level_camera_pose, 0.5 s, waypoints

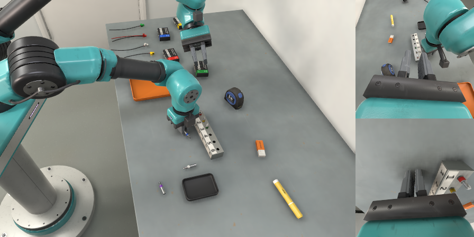R 43 741 568, 2 100 1, 83 -2 55, 8. L 92 551 699, 18 43 -89, -97 25 -8, 20. Camera 759, 3 77 63, 100 -4 0
R511685392502600501583498555008 L523638425518543411403525492020

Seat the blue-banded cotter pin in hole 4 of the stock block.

R511672389508598519543480588000 L518636414511543410403525500020
